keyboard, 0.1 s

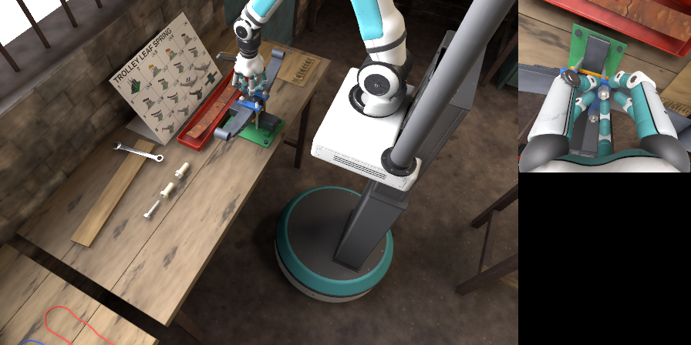R -36 907 934, 0 100 0, 89 0 46, 32, tips 0 -24 146, 23 -7 146, 14 19 146, -14 20 146, -23 -8 146. Base. Camera 1923, 0 85 53, 100 0 0

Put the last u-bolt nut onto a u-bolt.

> r10 z2
